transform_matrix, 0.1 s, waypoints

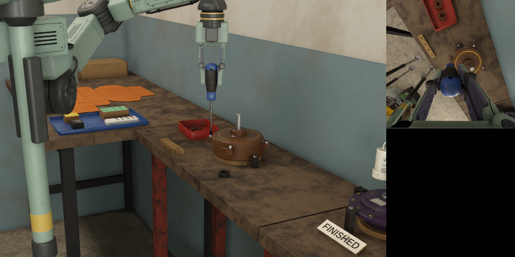R 630 -155 1019, -1 -1 -100, 65 -76 0, 31. Base. Camera -400 -1068 1282, 69 66 -28, 69 -72 0
matrix: 0.762 0.648 -0.009 0.630 0.648 -0.762 -0.008 -0.155 -0.012 0.001 -1.000 1.019; gripper: 0.031
base: 0.000 0.000 0.000

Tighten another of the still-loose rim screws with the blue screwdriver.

matrix: 0.970 -0.243 -0.015 0.631 -0.243 -0.970 0.003 -0.157 -0.015 0.000 -1.000 1.017; gripper: 0.022
